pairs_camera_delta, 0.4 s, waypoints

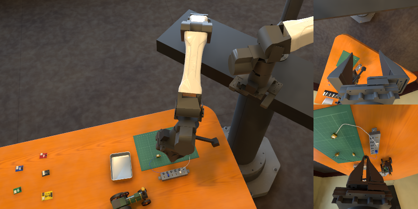R 56 182 1141, -44 63 64, 2 72 -69, 7. L 319 -42 1079, 0 60 80, 79 49 -37, 75. Camera 1081, -3 -60 -80

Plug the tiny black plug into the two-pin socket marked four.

R: position x=-2 y=+23 z=-9 rotation rx=+3.5 ry=-15.3 rz=+1.6 grip=-7 | L: position x=+0 y=+0 z=+0
